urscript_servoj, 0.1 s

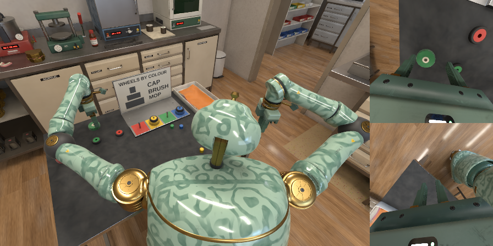R joints 140 59 -90 121 -110 131 -72, 442 -254 130, 0 0 -100, -100 0 0, 22. L joints 117 66 -80 69 139 -137 -3, 567 529 55, -2 0 -100, -85 -53 1, 76. Torso joints 136. Base. Camera -129 101 691, 73 -3 -68, -2 -100 2
servoj([2.4511, 1.0270, -1.5726, 2.1032, -1.9235, 2.2814, -1.2616]) # right
rq_move(204) # right
servoj([2.0367, 1.1519, -1.3942, 1.2063, 2.4182, -2.3862, -0.0575]) # left
rq_move(79) # left
set_torso([0.136])
set_base([0.000, 0.000, 0.0000])

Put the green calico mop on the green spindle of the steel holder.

servoj([1.9706, 1.1471, -1.3570, 1.1487, 2.3263, -2.3126, -0.1681]) # left
set_base([0.000, 0.000, -0.0003])
